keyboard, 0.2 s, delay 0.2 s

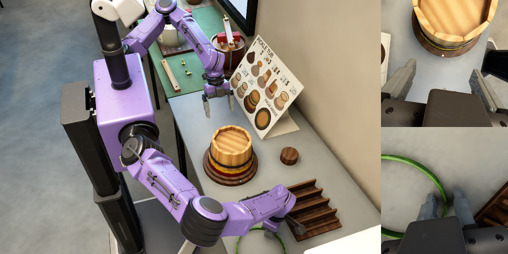R 230 1068 488, 0 100 0, 54 0 84, 31. L 75 898 921, 11 93 -34, -96 0 -29, 92. Base. Camera 1084, -4 73 68, 100 5 0

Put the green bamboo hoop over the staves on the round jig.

R> x30
